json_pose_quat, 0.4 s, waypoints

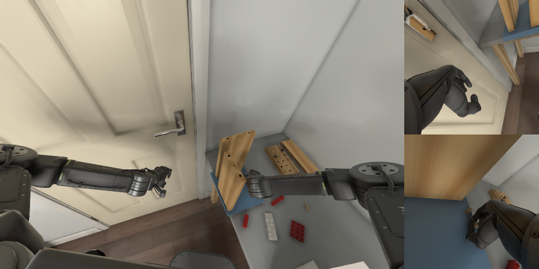R 476 -175 779, 3 2 -100, 94 -35 2, 0, tips 13 34 89, 17 40 91, 6 38 53, -8 36 48, -18 35 43. L 410 208 825, 1 0 -100, -97 24 -1, 10, tips 14 -24 90, 14 -56 92, 6 -36 63, -8 -33 56, -18 -33 50. Base. Camera 132 11 1460, 68 8 -73, 12 -99 0
{"right": {"position": [0.476, -0.175, 0.779], "rotation": [0.001, -0.822, -0.570, -0.017], "gripper": 0.000, "thumb": [0.013, 0.034, 0.089], "index": [0.017, 0.040, 0.091], "middle": [0.006, 0.038, 0.053], "ring": [-0.008, 0.036, 0.048], "little": [-0.018, 0.035, 0.043]}, "left": {"position": [0.410, 0.208, 0.825], "rotation": [0.004, -0.617, 0.787, -0.003], "gripper": 0.010, "thumb": [0.014, -0.024, 0.090], "index": [0.014, -0.056, 0.092], "middle": [0.006, -0.036, 0.063], "ring": [-0.008, -0.033, 0.056], "little": [-0.018, -0.033, 0.050]}, "base": [0.000, 0.000, 0.000]}

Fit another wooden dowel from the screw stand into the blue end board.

{"right": {"position": [0.475, -0.177, 0.772], "rotation": [0.002, -0.822, -0.569, -0.016], "thumb": [0.019, 0.057, 0.073], "index": [0.022, 0.022, 0.073], "middle": [0.006, 0.038, 0.052], "ring": [-0.008, 0.036, 0.047], "little": [-0.018, 0.035, 0.044]}, "left": {"position": [0.411, 0.208, 0.825], "gripper": 0.009, "little": [-0.017, -0.033, 0.050]}}
